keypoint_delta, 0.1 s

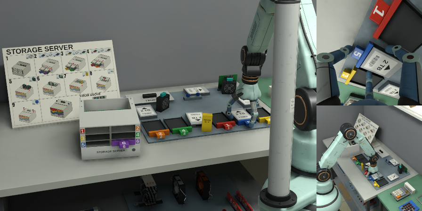R 351 735 1467, 0 100 0, -29 0 96, 88, tips 0 -52 146, 44 26 147, -45 26 146. Base. Camera 763, 1 43 90, 100 -2 0

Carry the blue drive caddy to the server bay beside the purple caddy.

R500500500498500505502500494t500505500i496498500m504497500 B500500500
